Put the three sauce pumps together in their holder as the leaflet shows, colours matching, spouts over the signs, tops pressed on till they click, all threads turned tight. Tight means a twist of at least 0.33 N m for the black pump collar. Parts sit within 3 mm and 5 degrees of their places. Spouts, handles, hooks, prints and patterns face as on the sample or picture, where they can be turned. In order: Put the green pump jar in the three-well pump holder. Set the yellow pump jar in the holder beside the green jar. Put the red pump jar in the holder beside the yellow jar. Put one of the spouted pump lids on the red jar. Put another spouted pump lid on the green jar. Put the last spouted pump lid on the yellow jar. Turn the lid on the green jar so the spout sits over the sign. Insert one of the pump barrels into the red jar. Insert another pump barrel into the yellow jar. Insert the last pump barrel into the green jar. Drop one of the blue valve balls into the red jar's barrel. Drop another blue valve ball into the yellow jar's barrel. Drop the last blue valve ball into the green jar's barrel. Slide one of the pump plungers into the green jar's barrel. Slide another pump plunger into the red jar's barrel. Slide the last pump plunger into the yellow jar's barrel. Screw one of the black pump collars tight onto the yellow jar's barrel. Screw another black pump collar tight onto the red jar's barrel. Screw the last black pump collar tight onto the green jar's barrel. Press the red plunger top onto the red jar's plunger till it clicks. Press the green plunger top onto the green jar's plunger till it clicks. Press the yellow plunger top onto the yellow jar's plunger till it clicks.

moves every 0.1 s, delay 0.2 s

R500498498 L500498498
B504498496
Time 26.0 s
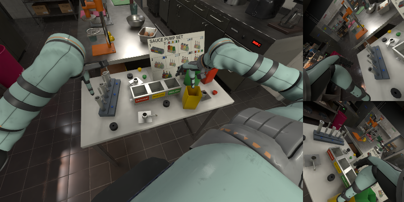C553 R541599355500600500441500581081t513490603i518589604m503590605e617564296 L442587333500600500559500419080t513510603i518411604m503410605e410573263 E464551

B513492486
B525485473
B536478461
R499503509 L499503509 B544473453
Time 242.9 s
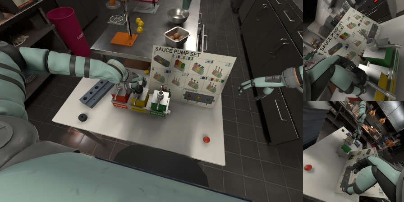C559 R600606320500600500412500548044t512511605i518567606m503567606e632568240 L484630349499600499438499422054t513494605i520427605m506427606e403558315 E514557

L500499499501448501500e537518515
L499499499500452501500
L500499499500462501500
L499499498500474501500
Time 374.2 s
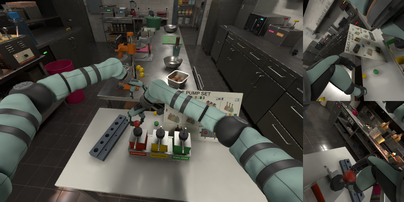C542 R483620342499600498401499484024t513519604i519557605m505554603e560579303 L484609380499600500409499459059t513497604i520425605m505425605e419558315 E506541

R502505499t501517496i499491498m500493498 L500495501
R502499499t499500500i500499500m500499500 L500490500
R501498499t500499500i500501500m500501500 L500484500
R501498499t500499500i500502500m500501500 L501479499
R502494498t500499500i500502500m500502500 L501480497
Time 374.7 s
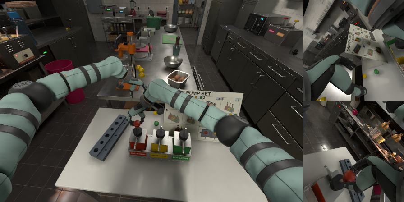C543 R483619342500600497401499484025t512518604i519557605m505555604e561579302 L484607380500600500409499459059t513497604i520425605m505425605e419557314 E506541

R502488497t500498500i500502500m500502500 L501485496
R505482499t500493500i500508500m500510501 L501490497
R509478503t500491500i500510500m500513501 L501494499
R518475510t500493500i500509500
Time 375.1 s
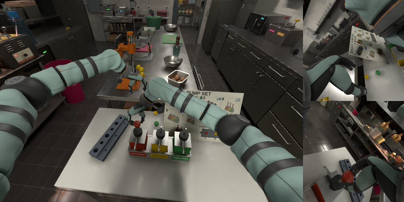C543 R483617341500600497401499484030t513516604i520560605m505557604e562578302 L484600379499600500409499459059t513497604i520425605m505425605e418553313 E506541

R527474515m500506500
R534474518501500500500t500499500
R538475520502500500500
R538477520
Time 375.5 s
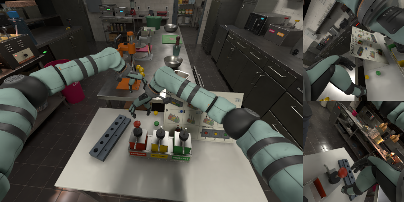C543 R491607346500600497401499484049t512508604i520570605m505569605e566572303 L484599379500600500409499459059t513497604i520425605m505425605e418553313 E506541

R535480518
R528484514501500499500
R522488511
R516491508
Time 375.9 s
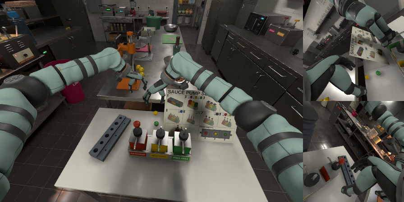C543 R507598355499600499401499484050t512508604i520570605m505570605e572566304 L484599379499600500409499459059t513497604i520425605m505425605e418552313 E506541

R511493505
R507496503
R504497501
hold
